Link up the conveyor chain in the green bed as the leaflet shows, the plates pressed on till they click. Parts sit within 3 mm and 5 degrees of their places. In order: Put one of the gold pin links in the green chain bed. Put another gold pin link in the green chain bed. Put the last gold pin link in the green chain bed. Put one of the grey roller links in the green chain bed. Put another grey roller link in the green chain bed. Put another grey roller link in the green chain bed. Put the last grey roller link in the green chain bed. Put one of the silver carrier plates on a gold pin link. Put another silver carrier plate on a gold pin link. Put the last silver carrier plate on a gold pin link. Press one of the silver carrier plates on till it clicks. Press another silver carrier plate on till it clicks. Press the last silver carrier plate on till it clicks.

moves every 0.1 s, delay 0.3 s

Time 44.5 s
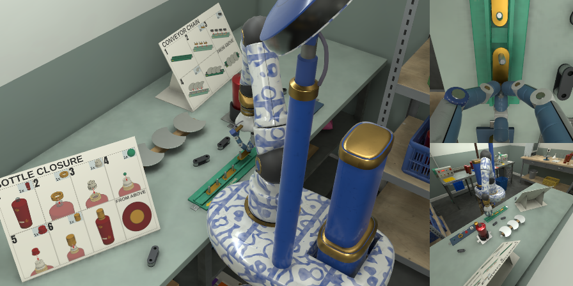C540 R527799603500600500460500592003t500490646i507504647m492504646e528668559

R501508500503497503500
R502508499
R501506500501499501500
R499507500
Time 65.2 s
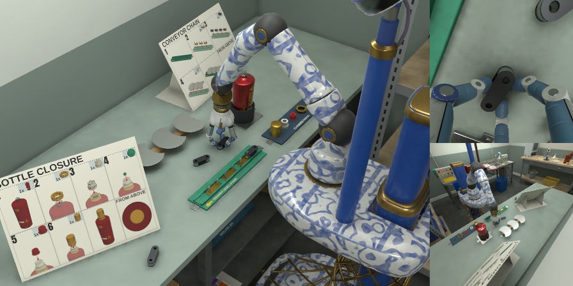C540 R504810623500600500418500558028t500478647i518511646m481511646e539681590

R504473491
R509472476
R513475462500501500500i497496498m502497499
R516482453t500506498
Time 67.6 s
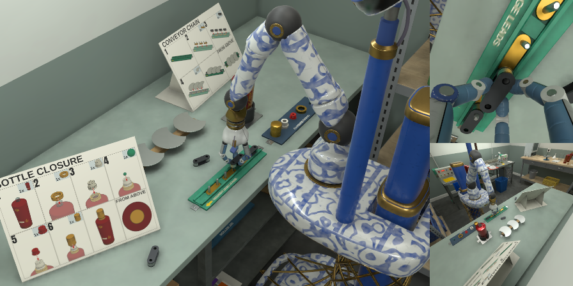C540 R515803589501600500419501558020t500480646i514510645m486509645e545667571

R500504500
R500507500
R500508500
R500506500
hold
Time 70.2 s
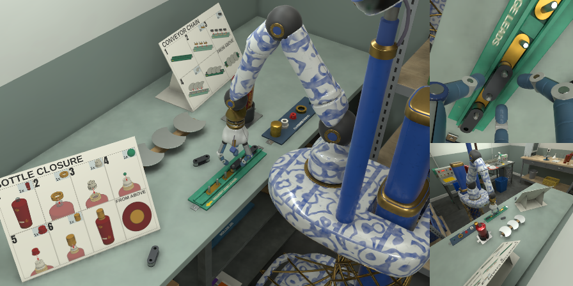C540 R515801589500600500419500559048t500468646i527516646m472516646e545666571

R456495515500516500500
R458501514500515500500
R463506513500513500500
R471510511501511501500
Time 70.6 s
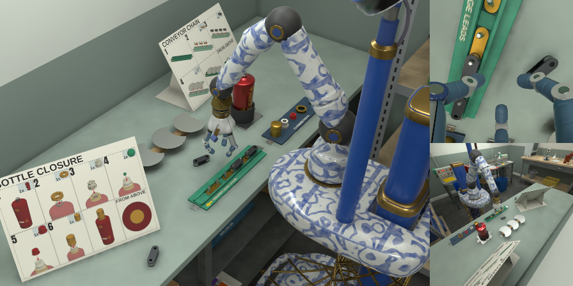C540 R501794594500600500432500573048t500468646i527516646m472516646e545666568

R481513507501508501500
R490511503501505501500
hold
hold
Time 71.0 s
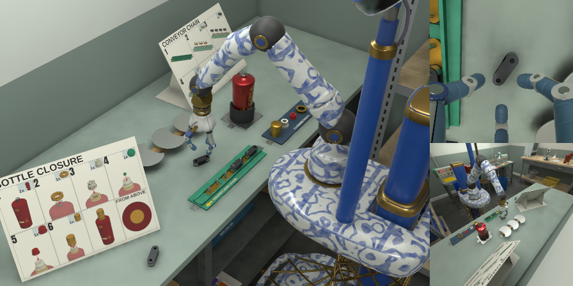C540 R487797599501600500446501584048t500468646i527516646m472516646e535674570

hold
hold
R499508500
R498516500500499500500
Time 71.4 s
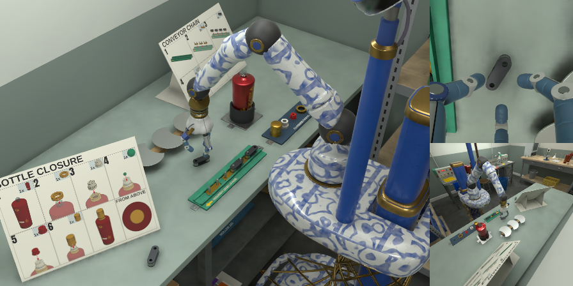C540 R485799599500600500449500586048t500468646i527516646m472516646e532676570

R498522500500498500500
R499523500
R500519499
R500511500
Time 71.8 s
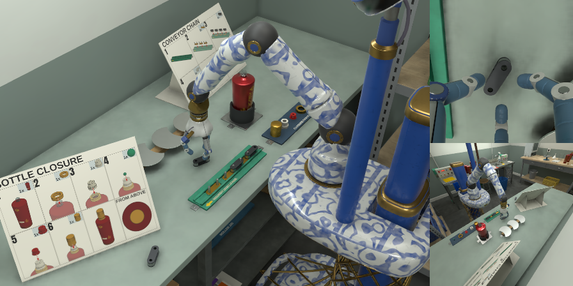C540 R485803599500600500448500585048t500468646i527516646m472516646e530678571

R501505500
hold
hold
Rt500502500i499499500m502499500
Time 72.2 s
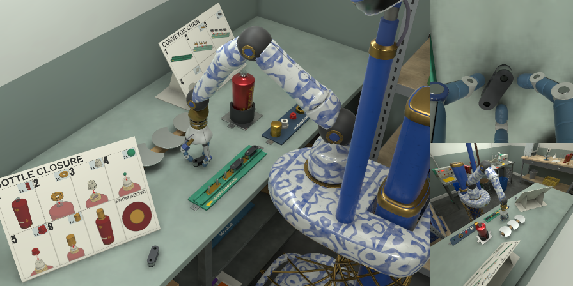C540 R485810599500600500447500585048t500468646i527516646m472516646e527683573

Rt500508500i494496500m507496500
Rt500512500i491494500m510494500
Rt500512500i491494500m510494500
Rt500507500i491495500m509495500
Rt500500499i499499499m501499499
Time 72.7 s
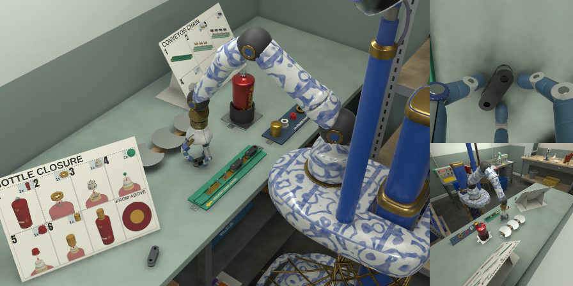C540 R485810599500600500447500585044t500470646i526515646m474515646e527683573

Rt500503497i497498497m503497497
Ri498498497
R500499500t500508498i494496498m506496497
R500495500
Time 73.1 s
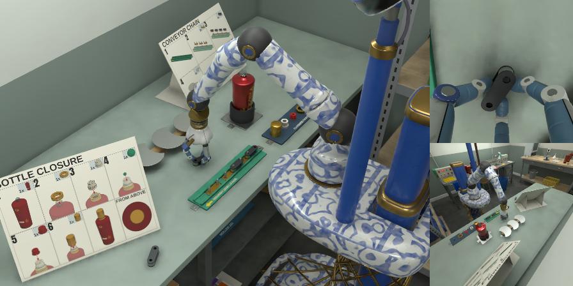C540 R485810599500600500447500585024t500479647i517510646m484510647e527683573

R500489499m505496498
R502481497500498500500
R505474493499495500500i494495497m506495497
R512473482499491500500
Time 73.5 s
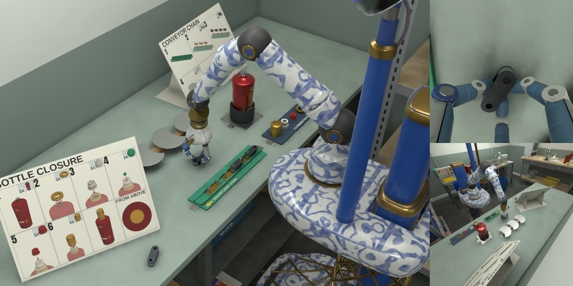C540 R485810599500600500447500585022t500480646i516510645m485510645e527683573

R520476470500488500500
R525483462500486499500
R526489459500486499500t500507497i498496498m505494497
R525496461500487499500
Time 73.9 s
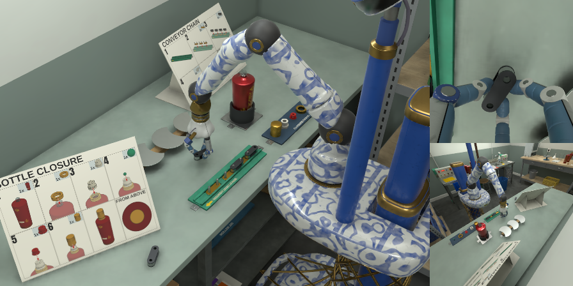C540 R487800596500600500441500581020t500480646i513510645m486511645e533675570

R523501465499489499500
R517506475499491499500
R510510485499493500500
R504507493i498495498m504493497
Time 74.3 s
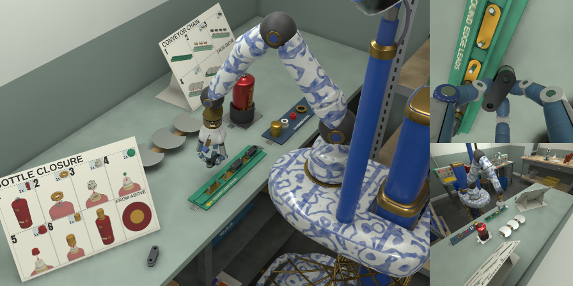C540 R498796579500600501426499568020t500480646i513510645m486511645e541666562

hold
R501500499
hold
R500500500
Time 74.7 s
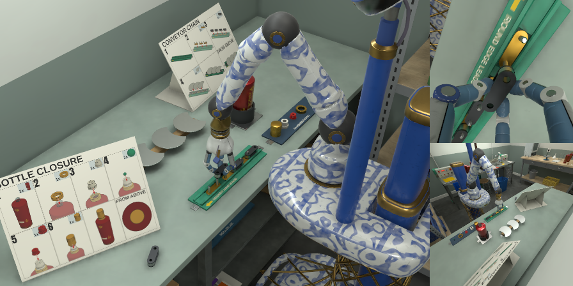C540 R502799572500600500420500560020t500481646i513510645m486511645e542666560

R500503500500502499500
R500506500500503499500
R499506500500503500500
R500505500
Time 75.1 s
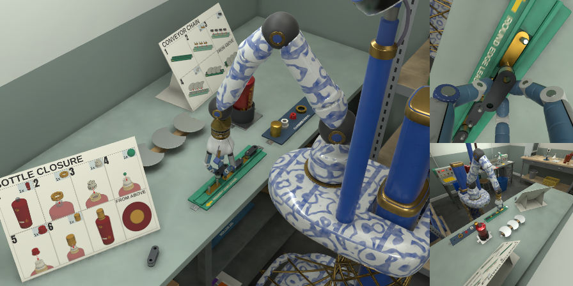C540 R503799572500600500420500560020t500480646i513510645m486510645e542666560

R501505500i499495499m504493498
R500506500
hold
R500501500
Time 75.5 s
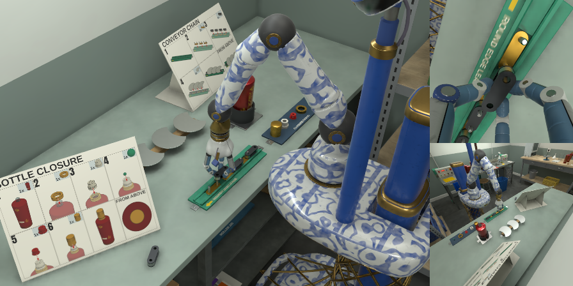C540 R502801572500600500422500563020t500480646i513510645m486510645e540667560

hold
hold
R500503500
R500507500
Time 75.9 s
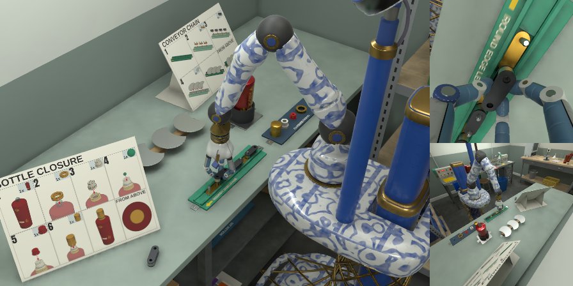C540 R502803572500600500422500563020t500480646i513510645m486510646e538668561

R500508500
R500506500
Ri500496499m503492497
hold
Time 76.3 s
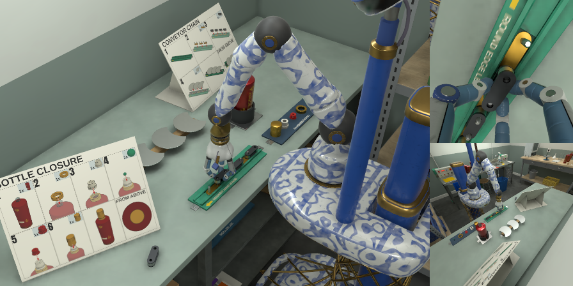C540 R502805572500600500422501563020t500480646i513510645m486510646e537669561

hold
R501500500t500504499i500498500m502496499
Rt500501500i499500500m500501500
Rt500499500i501500500m499501500
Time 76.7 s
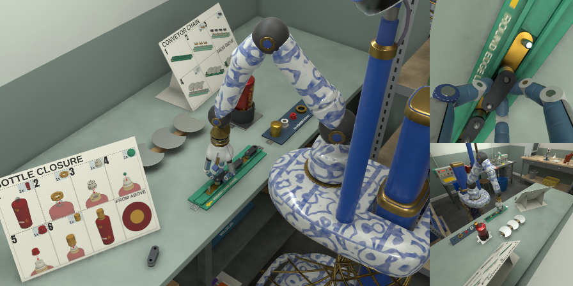C540 R502806572500600500422500563020t500480646i513510645m486509646e536670561

Rt500498500i502501500m498501500
Rt500497500i503501500
Rt500497500i503501500m497501500
Rt500490500i509504501m490504500
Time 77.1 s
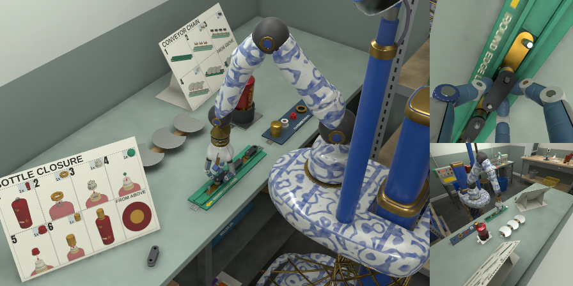C540 R503806572500600500422500563022t500479647i513511645m485511646e536670561

Rt500488500i513505501m486506500
Rt500491500m485506500
Rt500498500i506502501m492503501
Rm499500501
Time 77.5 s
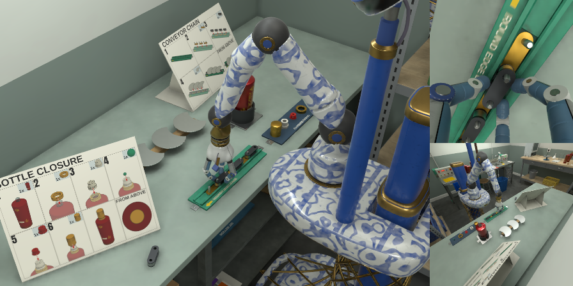C540 R503806572500600500422500563034t500472647i519513646m480514646e536670561

hold
R500496500m503498500
R500489500
R497482496500499500500
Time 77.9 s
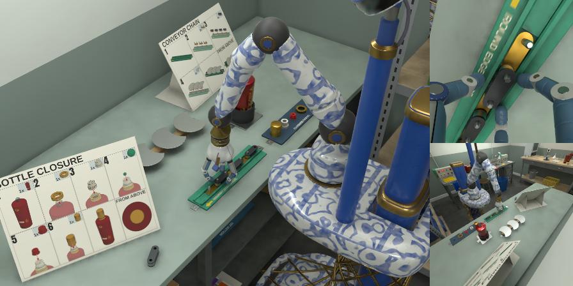C540 R503806572500600500422500563050t500467647i527516647m470517647e536670561

R492477489500497500500
R485478478500495500500
R479484466500494500500
R474490458500493500500
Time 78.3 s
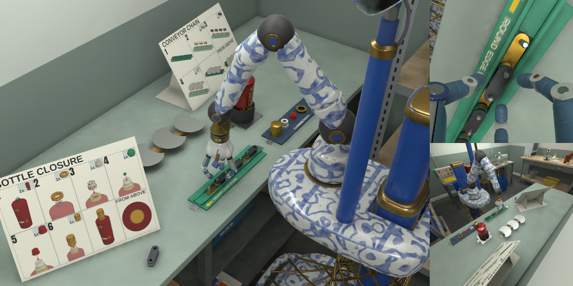C540 R502801570500600500422500562048t500468647i528516647m472516646e539668560

R472493456500492500500
R472495455500492500500
R472496455500492500500
R471497455500492500500
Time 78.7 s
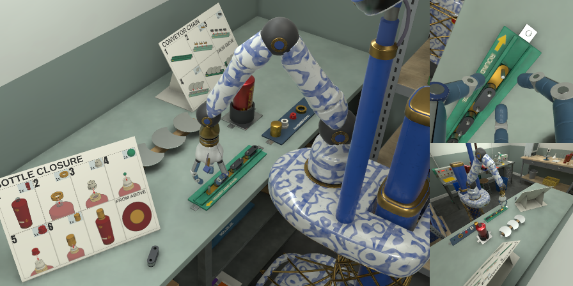C540 R493795556500600500416500555048t500468647i528516647m473516646e540666552

R471498455500492500500
R472499455499492501500
R472500455499492501500
R471501456499492501500
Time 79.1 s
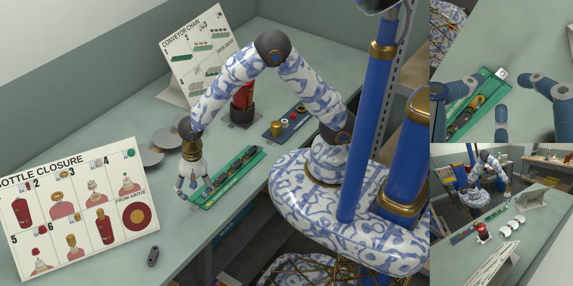C540 R481793537501600501411500545048t500468647i528516647m473516646e535669544

R471502455500492500500
R472502455500492501500
R472504455500492501500
R474506458499493501500
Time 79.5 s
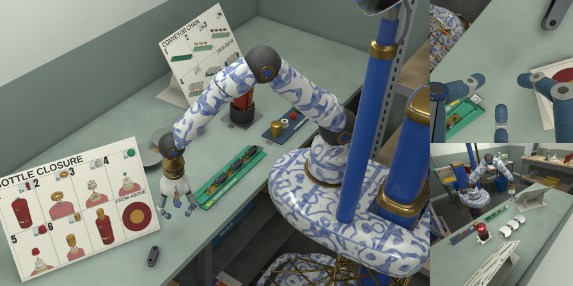C540 R469793518501600500406501534048t500468647i528516647m473516646e529676535

R476508462499493501500
R480510469499494501500
R486512478500496501500
R492510488500498501500
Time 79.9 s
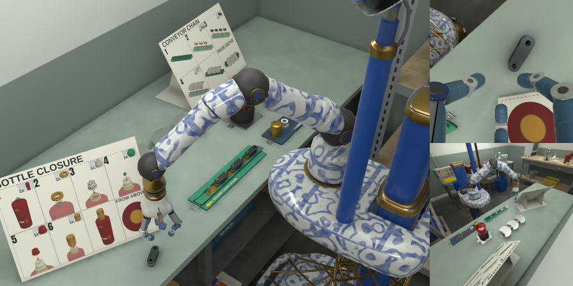C540 R457795500501600500403501524048t500468647i528516647m473516646e521688527

R497505496
hold
hold
hold
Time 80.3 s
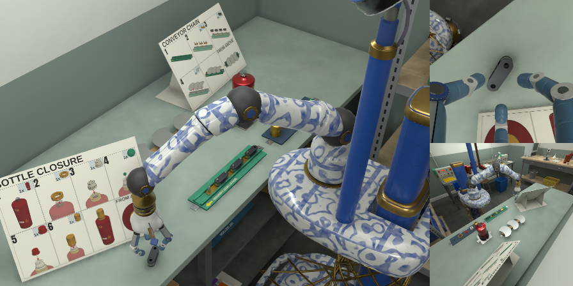C540 R452799492501600501402500518048t500468647i528516647m473516646e517697521

hold
R499507500
R498515500
R498521500
R499523500
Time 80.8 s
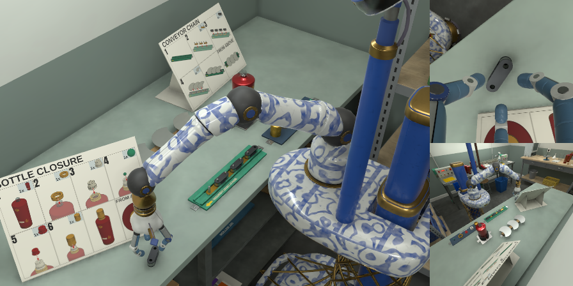C540 R452799492500600500402500518048t500468647i528516647m473516646e517698521

R500518500
R500511500
R500504500
hold
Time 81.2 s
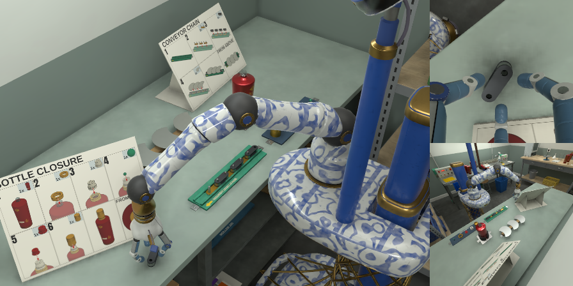C540 R451807492500600500402500518048t500468647i528516647m473516646e515703520

hold
hold
hold
Rt500506500i495497500m505498500
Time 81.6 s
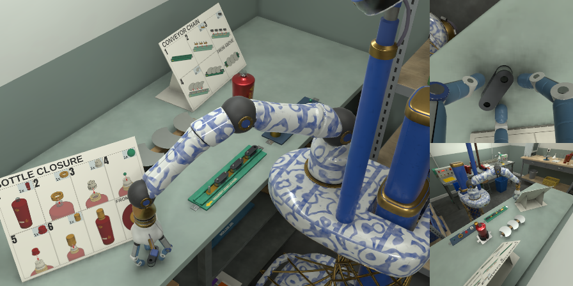C540 R451810492500600500402500518048t500468647i527516647m473516646e514704520

Rt500511500i490494500m510495500
Rt500512500i489493500m510494500
Rt500511500i490494500m510494500
Rt500502498i497498498m502498498
Rt500503497i495497496m504497496
R500498501
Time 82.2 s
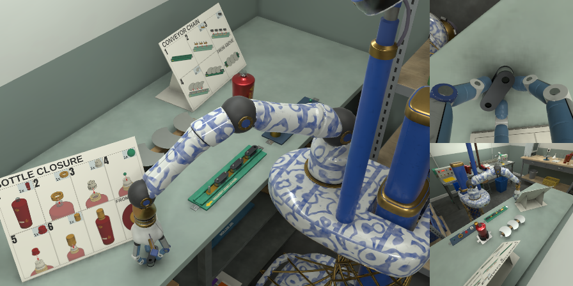C540 R451810492500600500402500518028t500478647i519511647m481511647e514704520

R500492500t500507498i494496497m506496498
R502484503
R504477507500502500500i496496499
R510474518500505500500t500506498i498496499m505495498
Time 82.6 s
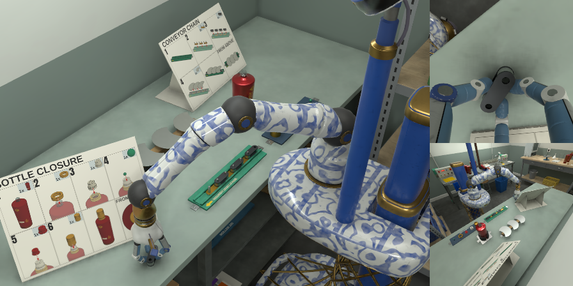C540 R451810492500600500402500518022t500479646i514510644m484510644e514704520

R519477532500508500500i498496499m505494497
R526482542500509499500
R528487546500509499500
R529490547500510499500
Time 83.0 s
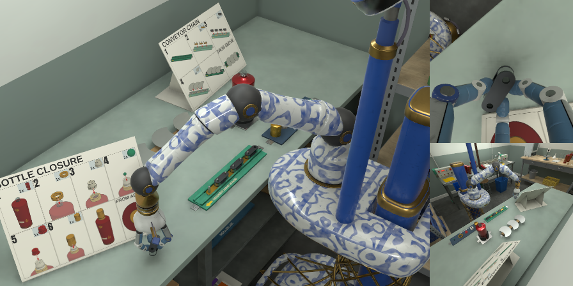C540 R454801497500600500403500523020t500480646i513509645m486511645e517697523

R529492548500510499500
R529494548500510499500
R529496548500510499500
R529498547501510499500
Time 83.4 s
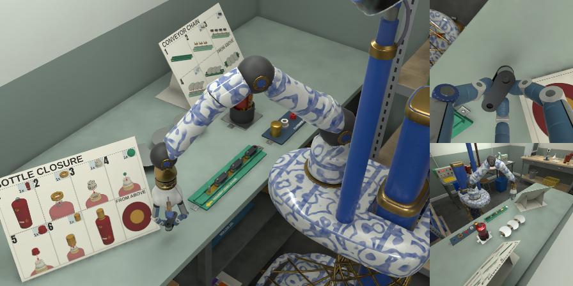C540 R466796516499600500407500536020t500480646i513509645m486510645e525682532

R529499547501509499500t500507498i498495499m504493497
R528501545500509499500
R525504541500508500500
R520507534500507500500
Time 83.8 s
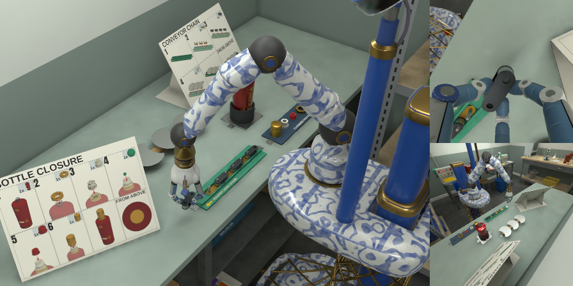C540 R478795536500600500413500549020t500480646i513509645m486510645e532673541

R514509523501505499500
R509508514501504499500
R504505505
hold
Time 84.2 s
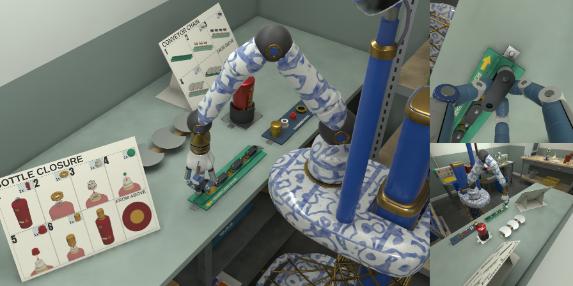C540 R488797552499600499419500558020t500480647i513509645m485510645e536669549

hold
hold
R499502500500502500500
R498505500500504500500
R498506500
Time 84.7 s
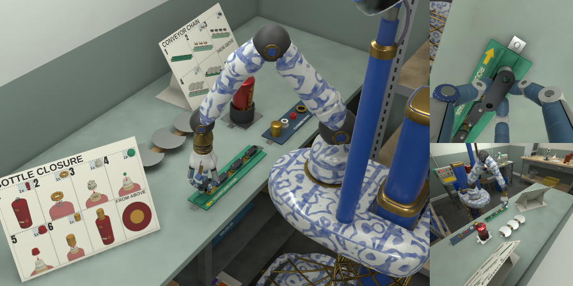C540 R489799554500600500420500560020t500480647i513509645m485510645e535669550

R499505500
R500505500i500496499m504493497
R500506500
hold
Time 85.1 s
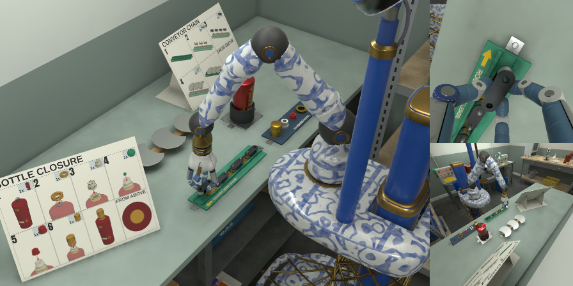C540 R489801554500600500422500563020t500480647i513509645m485510645e534670550

hold
hold
hold
R501504500
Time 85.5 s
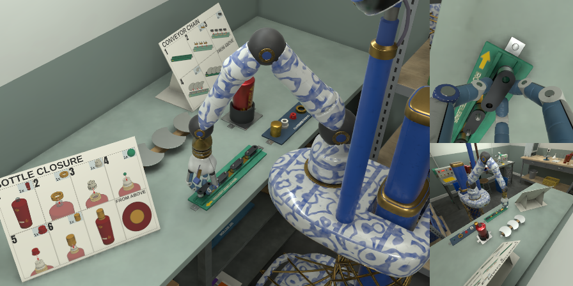C540 R489803554500600500422500563020t500480647i513509645m485510645e532672550

R501507500
R500508500
R500506500
hold
hold
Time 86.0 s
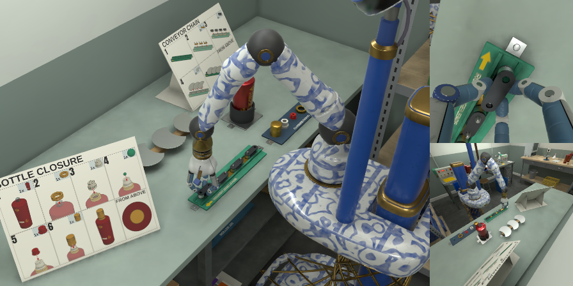C540 R489805554500600500422500563020t500480647i513509645m485510645e531673550

hold
R500500500t500504499i500498500m502496499
Rt500501500i499500500m501500500
Rt500499500i501500500m499500500
Rt500498500i502501500m498501500
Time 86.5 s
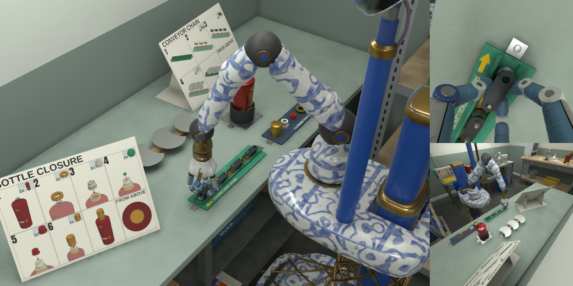C540 R489806554500600500422500563020t500480647i513509645m485510645e530674550

Rt500497500i503501500m497501500
Rt500497500i503501500m497501500
Rt500491500i510504500m491504500
Rt500488499i512505500m489505500
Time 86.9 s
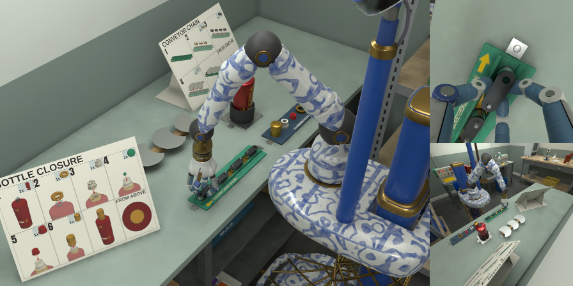C540 R489806554500600500422500563022t500478647i513510646m484511646e530674550

Ri510504501
Rt500497500m495502501
Rt500501501i503501501
hold
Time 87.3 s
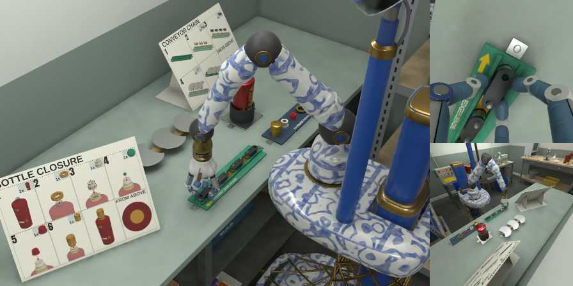C540 R489806554500600500422500563039t500470647i521513646m477514646e530674550

Ri503501500
Rt500501500
hold
hold
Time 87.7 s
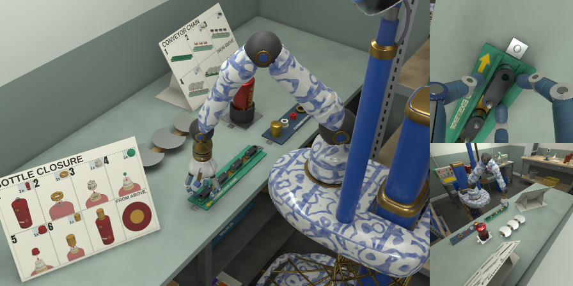C540 R489806554500600500422500563048t500468647i527516646m472516647e530674550

R500492500t500495500i504503501m495503500
R499483501t500489500i509505501m489506500
R496475508500498500500t500484499i513508500m486508499
R492473517500495500500t500482500i515509500m485509500
R485477531499492500500t500482500i516509500m485509500
R479483542499490500500t500482500i517510500m484509500
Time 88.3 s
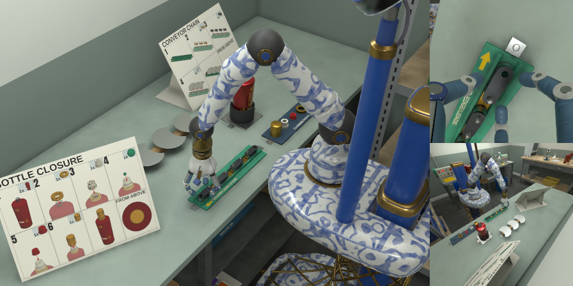C540 R489803554500600500422500563057t500463647i532518647m468518647e533672550

R476489548500489499500t500482500i517510500m484509500
R475492549500488500500t500485500i517510499m483509499
R475494549500488500500t500486500i513508499m486508500
R475496550500489501500
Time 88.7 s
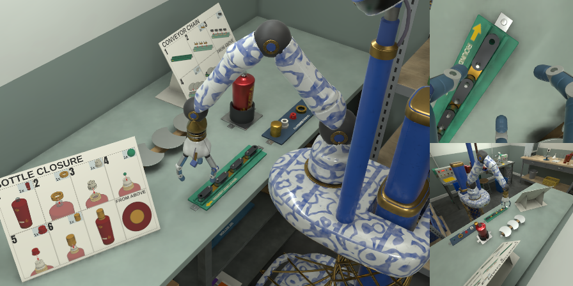C540 R483793566500600499416500555100t500441647i550529647m450529647e536669557

R475497550501489501500
R475498549501489501500i501500500
R475501549500489501500
R476503549500489500500
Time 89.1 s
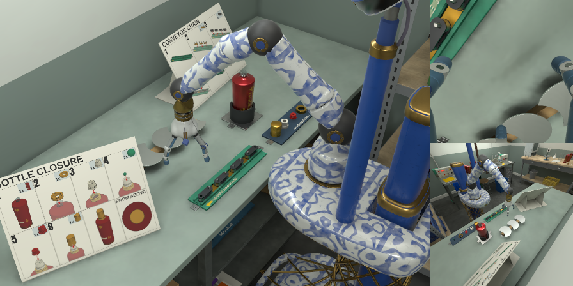C540 R473791586501600499408501540140t500423647i567539647m432539647e532676568

R478505545500490501500
R480507539501491501500
R485510529501493501500
R490511519501495501500
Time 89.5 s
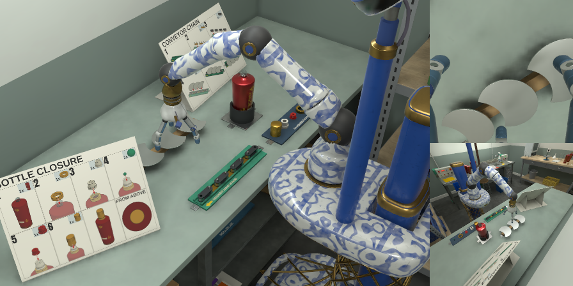C540 R463790607501600499403501524142t500421647i568539647m431540647e526687580

R495507509501497501500
hold
hold
hold
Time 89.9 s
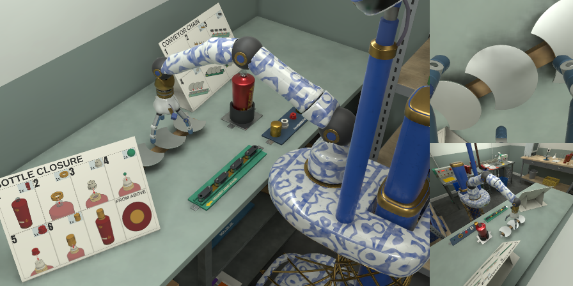C540 R456794620501600499401501513142t500421647i568539647m431540647e522699587

R500507501
R500514501
R500520501
R500520501
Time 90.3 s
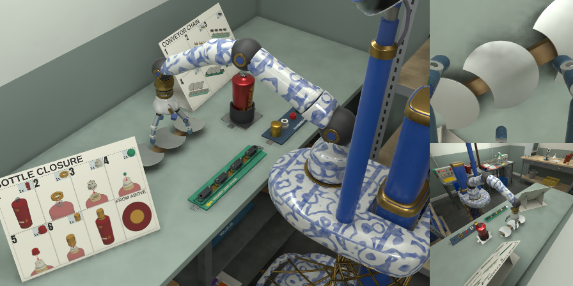C540 R456795621500600500401500512142t500421647i568539647m431540647e522699587

R500517500
R500510500
hold
hold
